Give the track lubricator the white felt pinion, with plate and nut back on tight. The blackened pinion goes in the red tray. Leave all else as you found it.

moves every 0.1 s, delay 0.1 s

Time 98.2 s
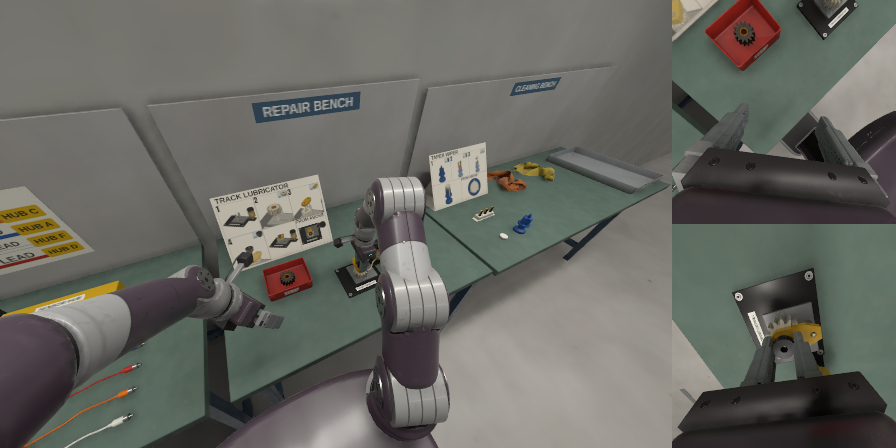C541 R524669378500600499484501599028e528560332 L458630316524592532587495451094e447538242

R502498500500556500500
R502498499500556499500
R502498499500555499500
R502498499500555500500
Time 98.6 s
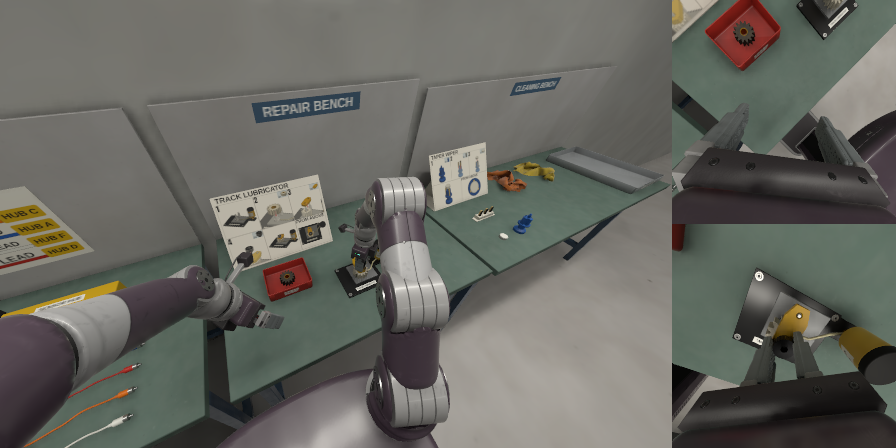C541 R524669379500600499555501584028e528560332 L458630316524592532587495451094e447538242

R502498499500552500500
R502498499500532500500
R501498498500511500500
R501498498500502500500
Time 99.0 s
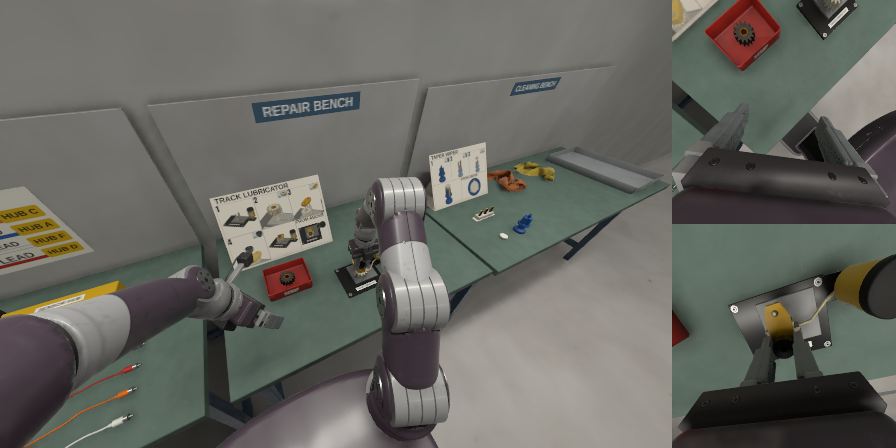C541 R524669379500600499595501530028e528560332 L458630316524592532587495451094e447538242

hold
hold
R500499499500500500500
hold
hold
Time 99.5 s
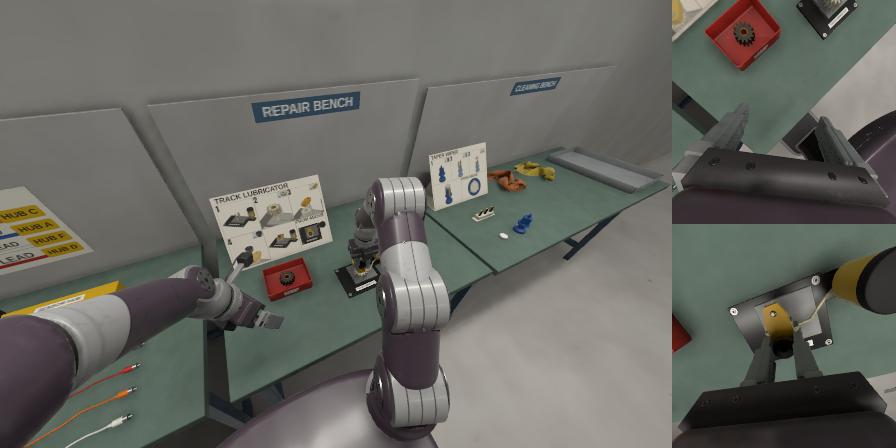C541 R524669379500600499596501528028e528560332 L458630316524592532587495451094e446538242

hold
R501498498500477500514
R501498498500456500508
R501498498500448500500
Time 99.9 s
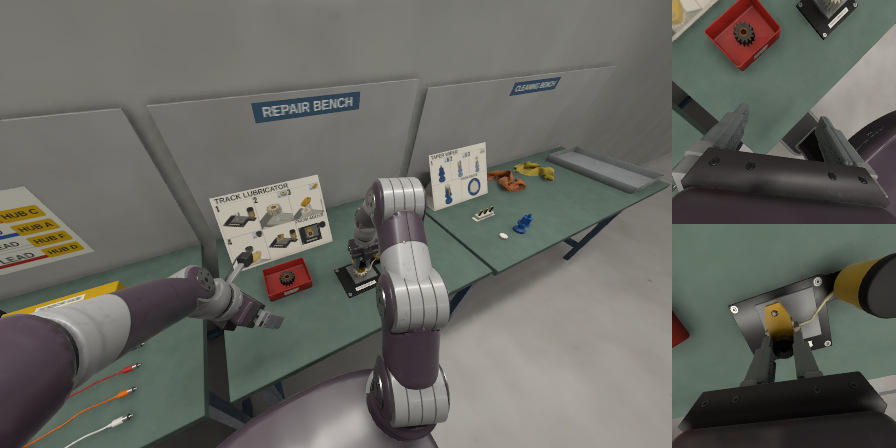C541 R524669379500600499592501540033e528560332 L458630316524592532587495451094e446538242

R501499499500448500500
R500499499500448500500
R500499499500448500500
R500499499500448500500
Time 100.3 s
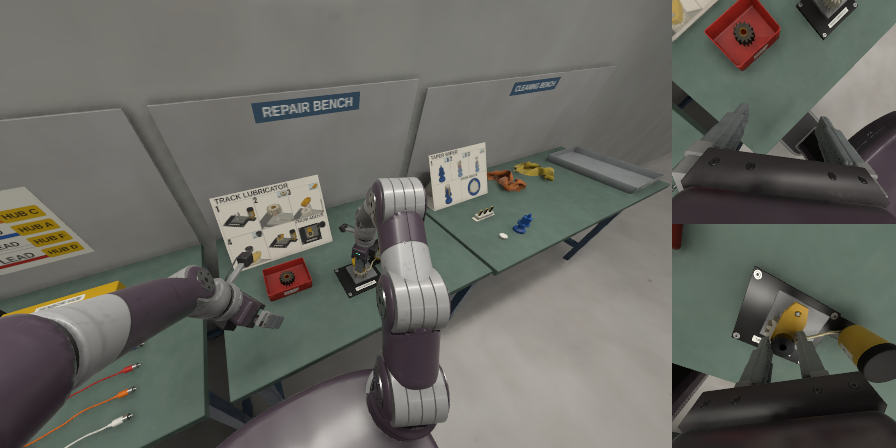C541 R524669379500600499537501593036e528560332 L458630317524592532587495451094e446538242

R500499499500449500500
R500499499500449500500
R500499499500448500500
R500499499500448500500
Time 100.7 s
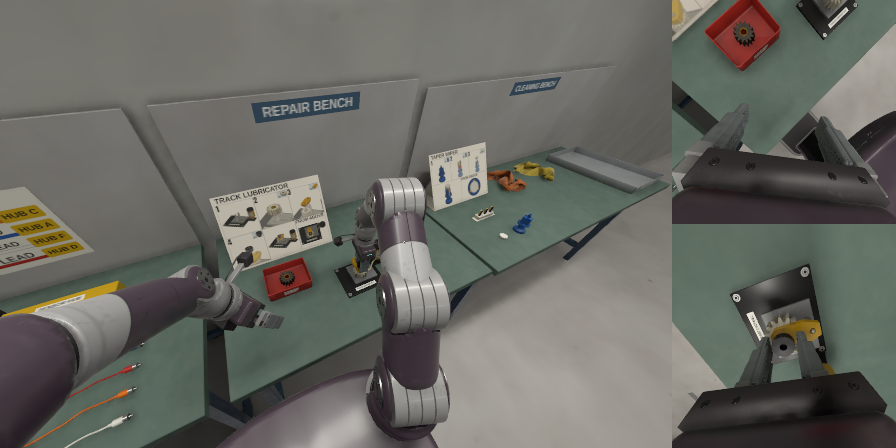C541 R524669379500600499461501592036e528560332 L458630317524592532587495451094e446538242

R499499498500448500500
R500498498500448500500
R500498499500449500500
R500499499500449500500
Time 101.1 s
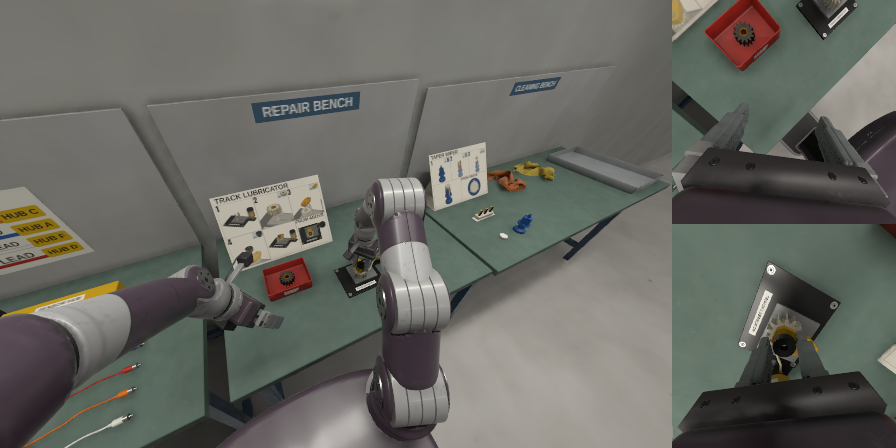C541 R524669379500600499407501537036e528560332 L458630317524592532587495451094e446538242

R500499499500448500500
R500499499500448500500
R500499499500448500500
R500499499500448500500
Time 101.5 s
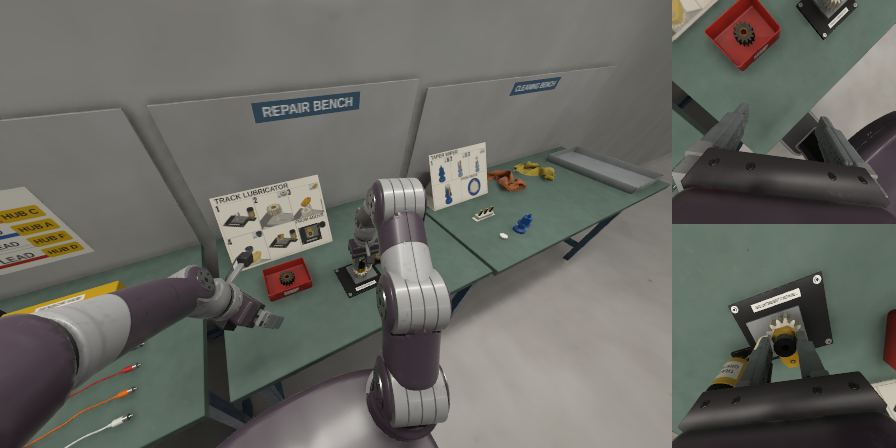C541 R524669379500600499412500453036e528560332 L458630317524592532587495451094e446538242

R500499499500449500500
R500499499501449500500
R500498499501448500500
R500498499500448500500
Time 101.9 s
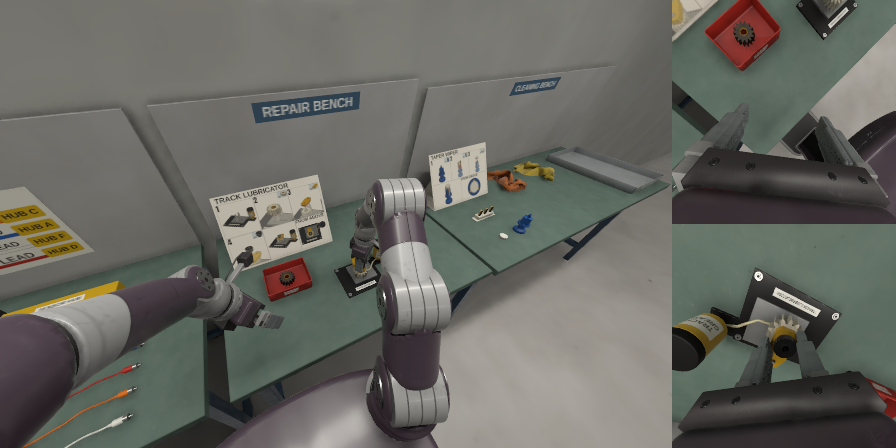C541 R524669379500600499462499408036e528560332 L458630317524592532587495451094e446538242

R500499499500448500500
R500499499500448500500
R500499499501449500500
R499499499501449500500
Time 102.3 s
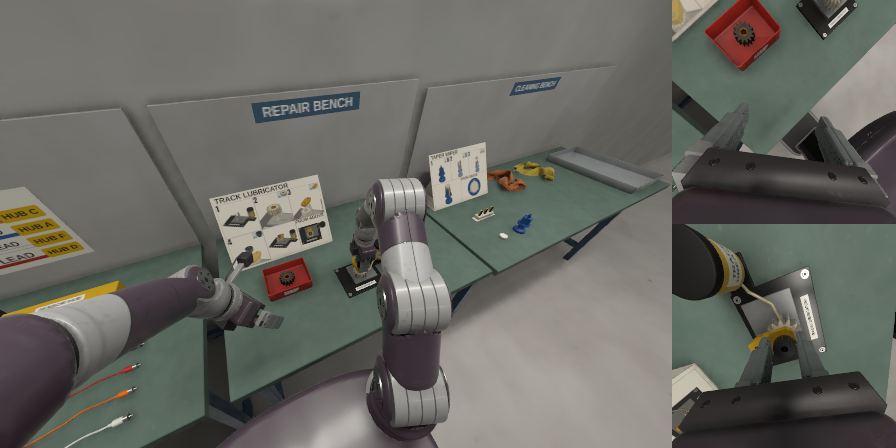C541 R524668379500600499538499408036e528560332 L458630317524592532587495451094e446538242

R500499498500448500500
R500499499500448499500
R500499499500456500464
R500499499500493500500
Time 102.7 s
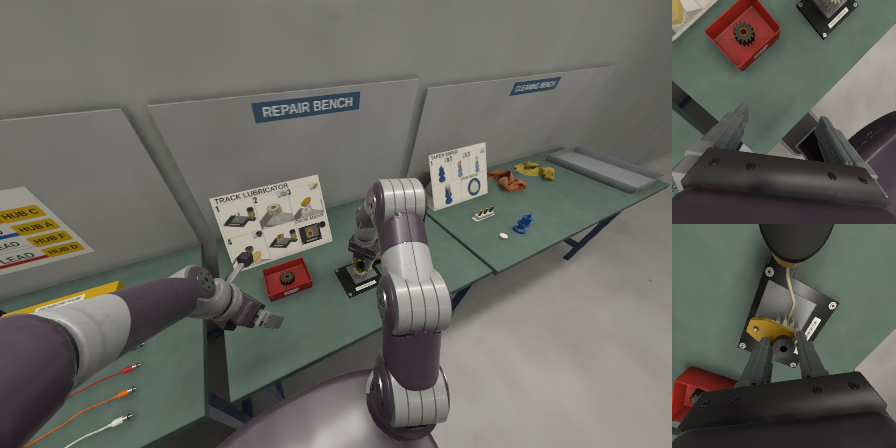C541 R524668379500600499592499461036e528560332 L458630317524592532587495451094e446538242

R500499498500533500500
R500499498500552500500
R500499498500553500500
R500499498500541500500
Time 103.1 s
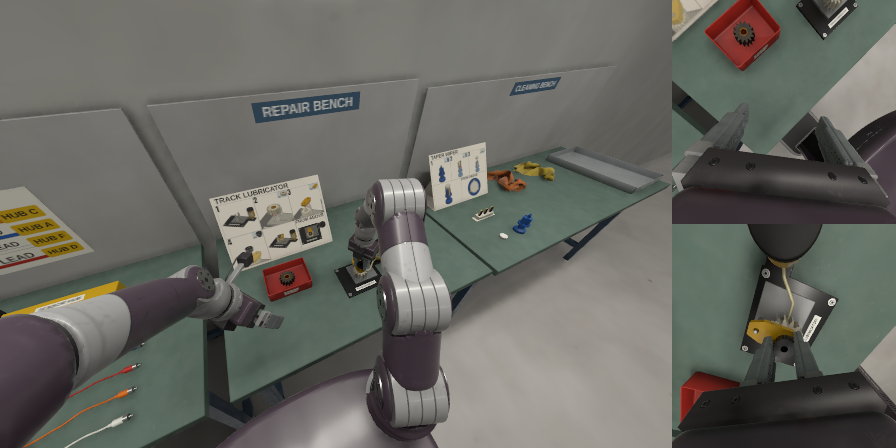C541 R524669379500600499578499438028e528560331 L458630316524592532587495451094e446538242

R500499499500527500500
R500499499500520500500
R500499499500518500500
R500499499500518500500
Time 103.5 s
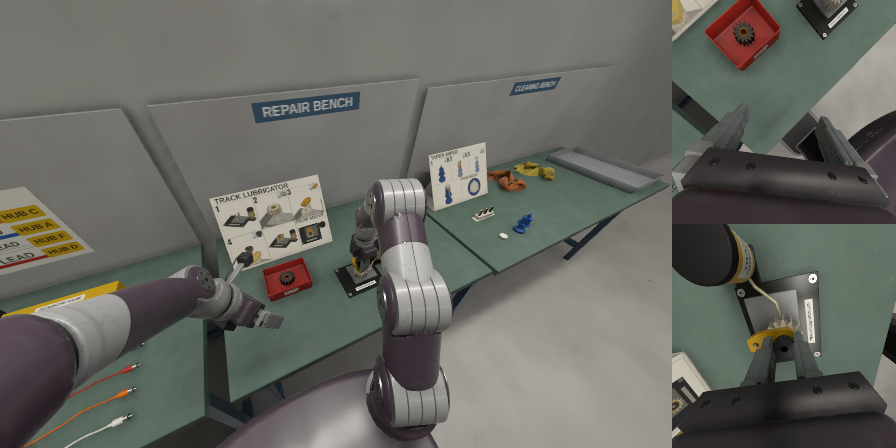C541 R524669379500600499537499407028e528560332 L458630317524592532587495451094e446538242

R500499499500521500500
R500499499500534500500
R499499499500547500500
R499499499500554500500
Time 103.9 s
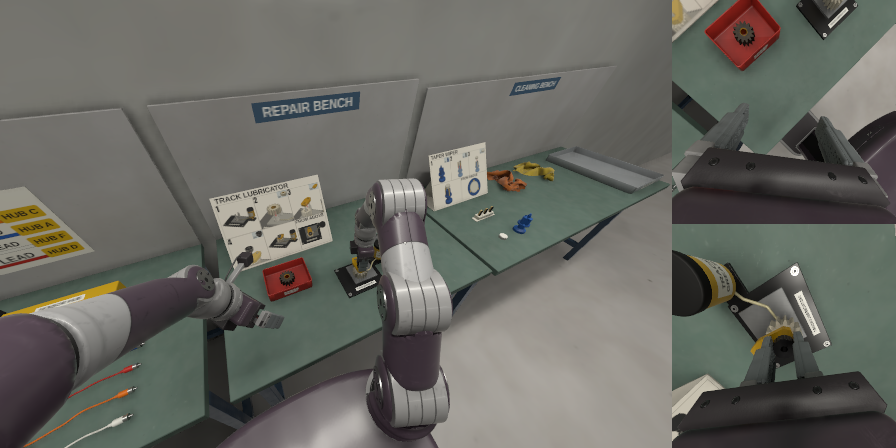C541 R524669379500600499504499400028e528560332 L458630317524592532587495451094e446538242

R500499500500555500500
R500499500500555500500
R500499500500556500500
R500499501500556500500
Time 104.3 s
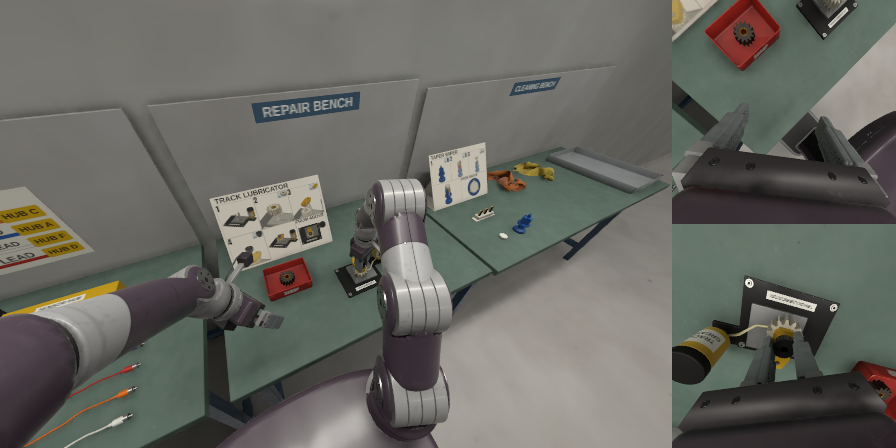C541 R524669379500600499423499437028e528560332 L458630317524592532587495451094e446538242

R500499501500555500500
R500499501500555500500
R501499501500556500500
R501498501500556499500
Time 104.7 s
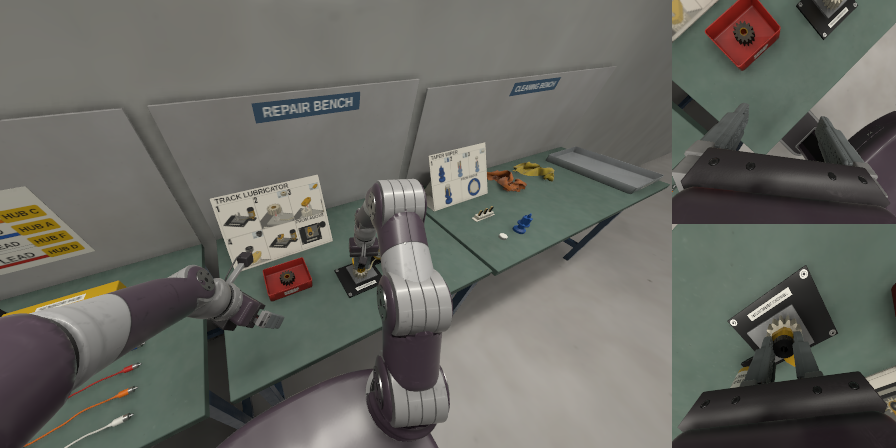C541 R524669379500600499401500515028e528560332 L458630317524592532587495451094e446538242

R501498501500555499500
R502498501501555499500
R502498501501556499500
R502498500501556500500
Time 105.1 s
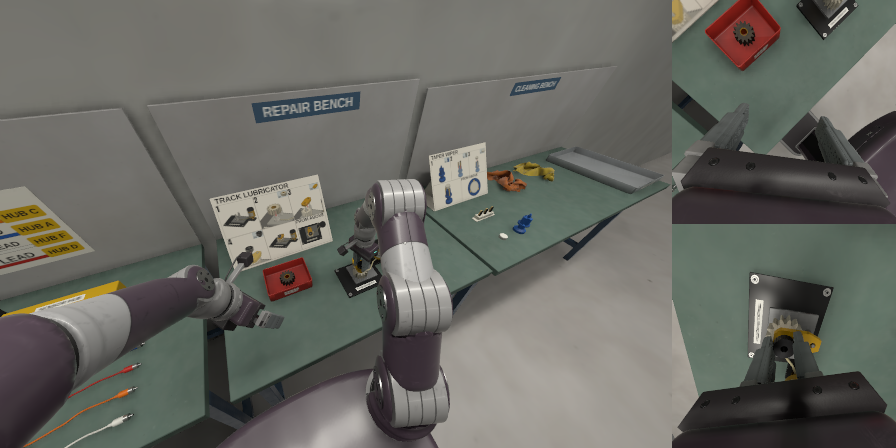C541 R524669378500600498437501577028e528561332 L458630317524592532587495451094e447538242

R502498500500555500500
R502498500500555500500
R502498500500555499500
R502498499500556499500e500497503 Le500501500
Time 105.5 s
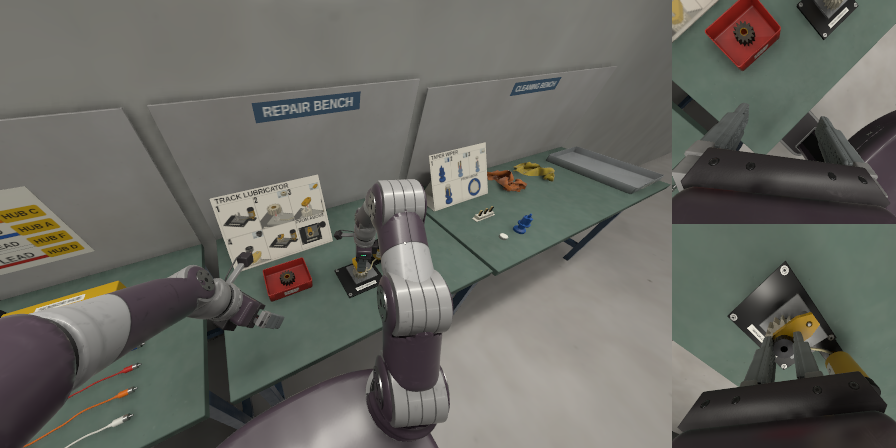C541 R524669379500600499525501597028e528561331 L458630316524592532587495451094e447538242

R502498499500556500500
R502498499500555500500
R502498498500551500500
R502498498500533500500
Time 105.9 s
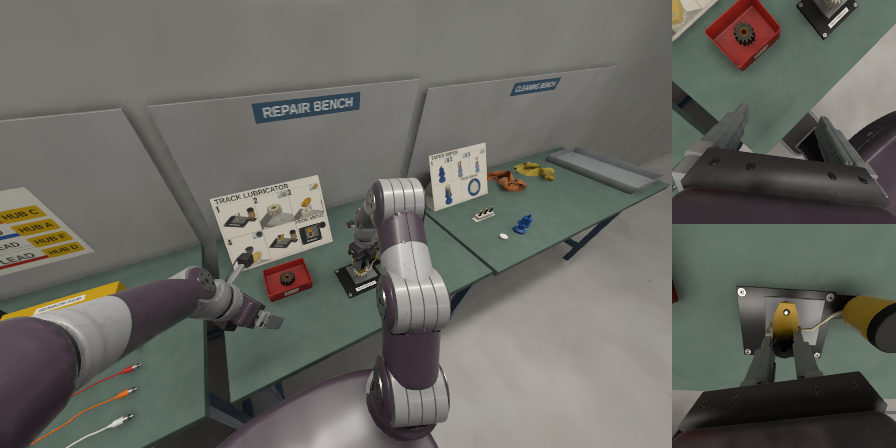C541 R524669379500600499583501555028e528560332 L458631316524592532587495451094e447538241

hold
hold
hold
R500499499500500500500
hold
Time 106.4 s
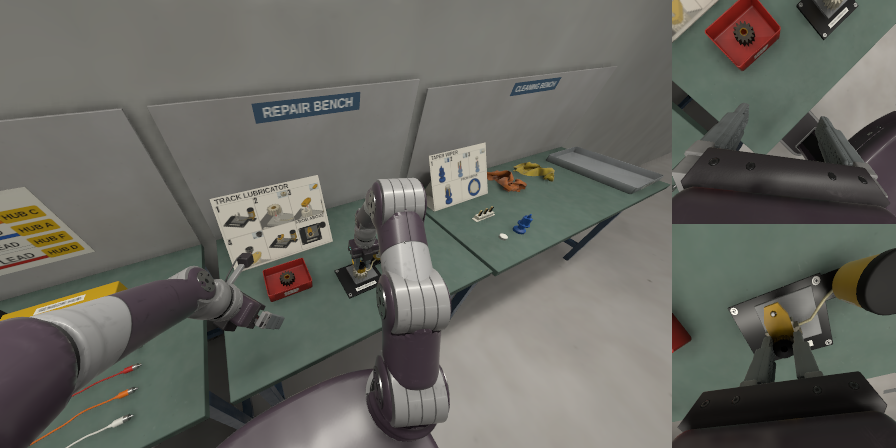C542 R524669379500600499596501528028e528560332 L458631316524592532587495451094e447538241

hold
hold
R500499499500500500500
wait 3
R501499499500477500514
